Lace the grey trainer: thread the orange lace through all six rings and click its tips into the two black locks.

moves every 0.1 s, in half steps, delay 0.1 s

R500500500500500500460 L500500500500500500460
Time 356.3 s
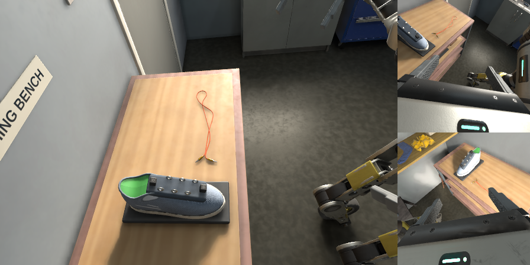C551 R550587402445560442424492565110e625602464 L567597297471559576592496538110e594627221

R498506494499502498460 L494502500496498501460
R495514485500504494460 L482508502489494506460
R488528466499508484460 L462518507479486512460
R482544447496512476466 L441528507467478520460
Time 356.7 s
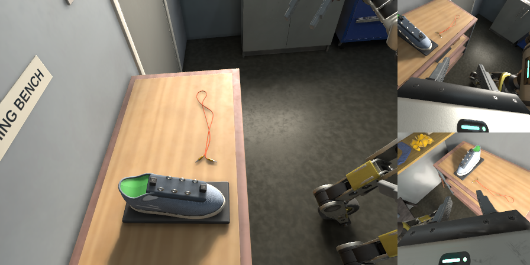C551 R549589400446562443425495566043e624602464 L564598297467562571591501541050e593626221

R477558434497514472500 L424534507455474524478e472448510
R477562426496516470500 L417540505450472526500e468442517
R475564422498516469500 L416550497449478524500e477448514
R475564422498516469500 L420560489450488519500e483468512
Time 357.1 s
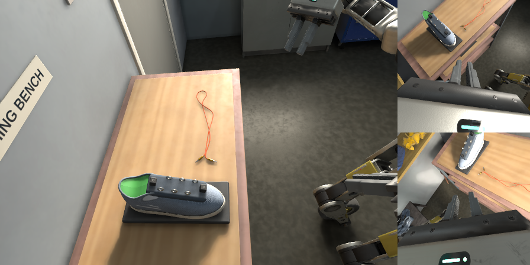C551 R544602385454572447434513574024e605606461 L548606299445573540579532552012e587616224

R477564421497514472500 L433568477458504512500
R477562421497512473500 L451572468470522504500
R477562419499510477500 L478570459487538494500
R477560421499508479500 L502562457502550487500
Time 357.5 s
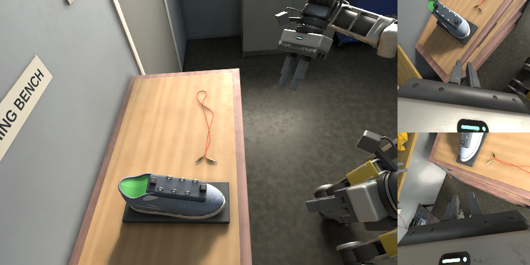C551 R539616368466579450445527579024e584611452 L535621294442578524580550534012e587615224

R478556429498506482500 L518548460512552485500
R481548439497504486500 L523534467517548488500
R487536456499502490500 L521522476514536491500
R492522471 L516512486509522495500
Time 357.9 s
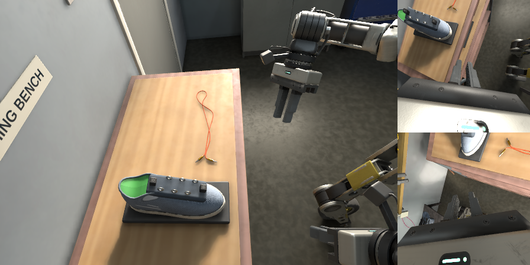C551 R534627353474583450453534581024e571616441 L539631285462579548592539506012e602622215

R495510487499500498500 L509506495505512496500
R498504494
hold
L500500500
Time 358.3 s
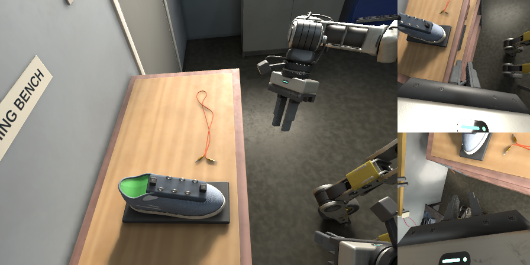C551 R533630350475583450453535581024e568618437 L540632284468578553593537500012e605623213

hold
B500500496
B500500486
B500500472
R499500504 L499500503 B500500458
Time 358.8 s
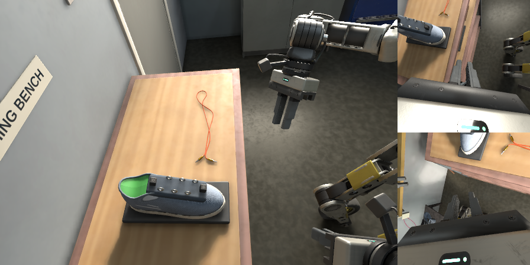C551 R534629352474583450455535582024e570618439 L539632286469578554593537499012e603623214

B500500446
B500500437
B500500431
R501500502500502500500 L501500502 B500500428
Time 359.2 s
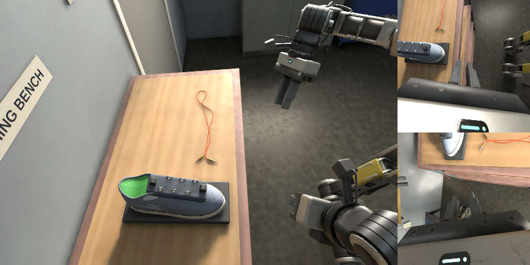C551 R538629372466583456470535589024e587618449 L532632306479578558591537482012e585623221

B500500427
B500500428
B500500433
B500500441
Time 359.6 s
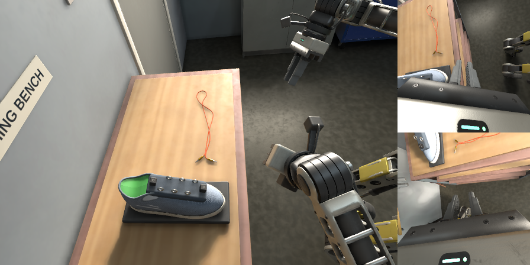C551 R547629392458583464489535593024e614618459 L528632328491579561586537465012e561623237

R499500498 B500500452
L499498498 B500500464
B500500477
R499500498 L499500498 B501500490
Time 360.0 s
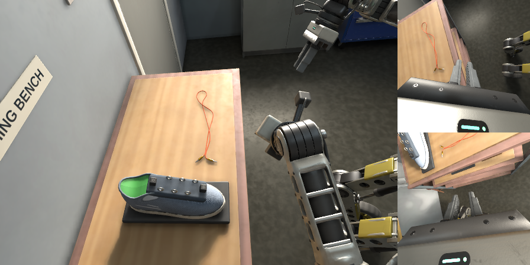C551 R557629406452583471504535594024e632618462 L529632346501579562579537452012e547623251

R499500496500498500500 L499500496 B507500499
R497500499 B520500502
B534500501
B546500500
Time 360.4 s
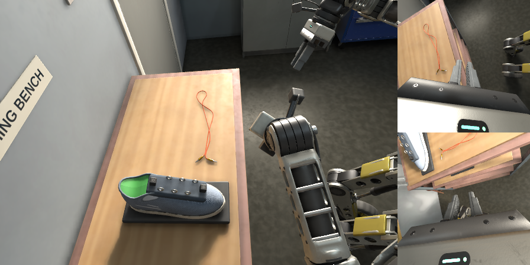C551 R553629408452583471503535594024e631618463 L524631348501578562579538451012e543623253

B555500501
B560500501
B561500501
R500500500 B557500501
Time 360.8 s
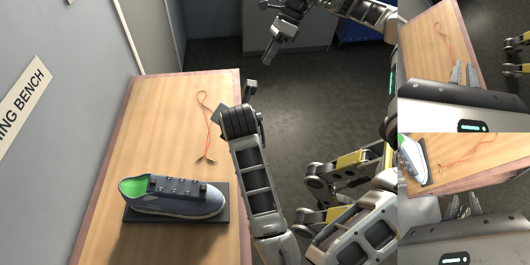C551 R531629419452583471503535594024e610618473 L502632359501578562579537451012e523623263

B551500501
B542500501
B530500501
B515500500
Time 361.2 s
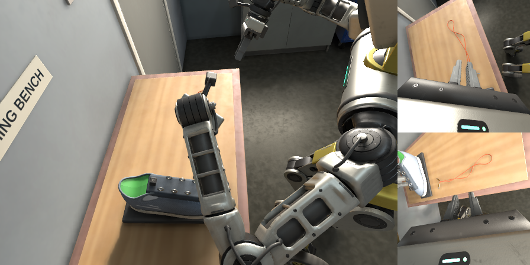C551 R511630428453583470503535594024e589618483 L482632368501579562579537452012e502623272

L504498499 B504500503
B499500514
B499500529
R497500499 B500500543
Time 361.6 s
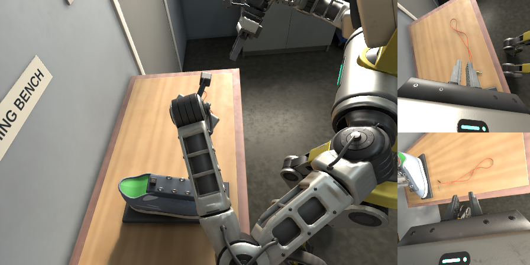C551 R508629426453583469500535594024e583618484 L481632366499579562580537454012e500623273

L499500498 B500500555
R499500498 B500500564
L501500497 B501500569
R499500498 B501500572
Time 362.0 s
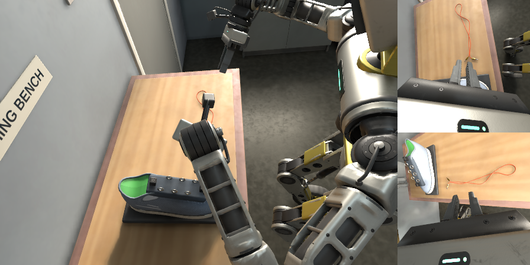C551 R497629410459583462484535592024e564618481 L481632346488578561587537468012e515623259

B500500571
B500500567
B500500559
B500500549
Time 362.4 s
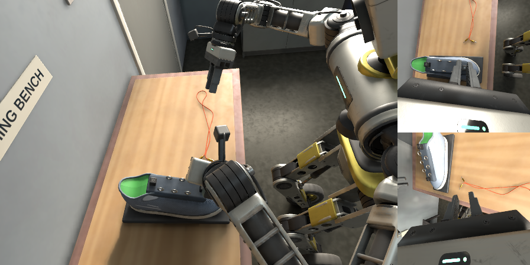C551 R489629388468583454465535587024e538618471 L487632322476578557592537487012e538623244

R501500502 B500500536
B500500521
L499500503
R499500503
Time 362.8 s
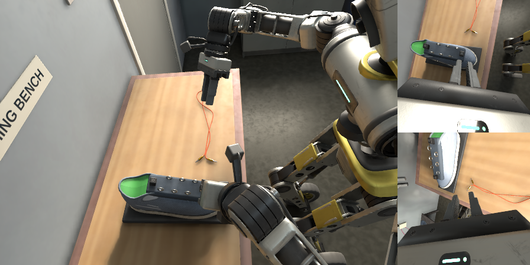C551 R486629378473583451457535583024e526618464 L490632312471578555593537496012e552623238

R501500502
hold
R500500500
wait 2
R498512494504506492500 L496504499502500499500
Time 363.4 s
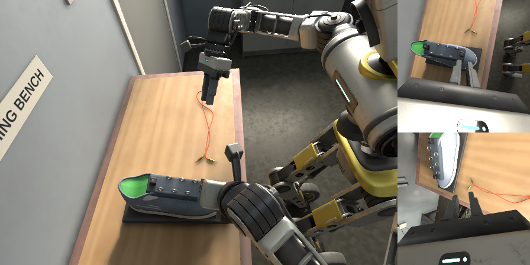C551 R486629379473583451457535583024e526618464 L490632312471578555593537496012e552623238

R496528489507512483500 L491508499504502499500
R493550479512522468500 L482514498506502498500
R492570471521534455500 L476518498510504499500
R490584463524540447500 L472522497512504498500
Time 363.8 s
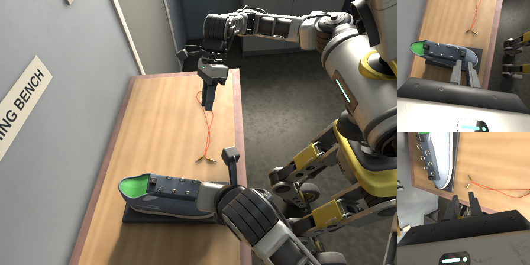C551 R486634377477587456466536587024e522619459 L489633312472578556593537496012e551624238

R491588461525542445500 L469522496512504498500
R493590462525542445500 L469522496512504498500
R493588462525542445500 L469522496512504498500
R494584464522538452500 L469522496514504497500
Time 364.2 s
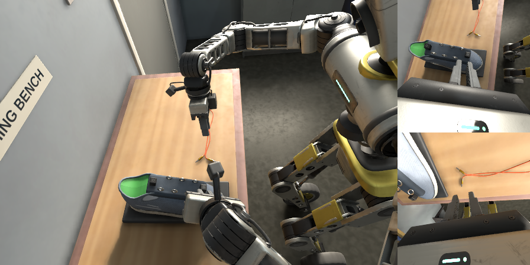C551 R484652369505597475507524597024e512622441 L483637312475573564593536496012e550628240

R494574470519530462500 L470522498514506497500
R497554484511518475500 L470522498512506498500
R497534492504510488500 L470522498512504498500
R497516499 L473520496509502497500
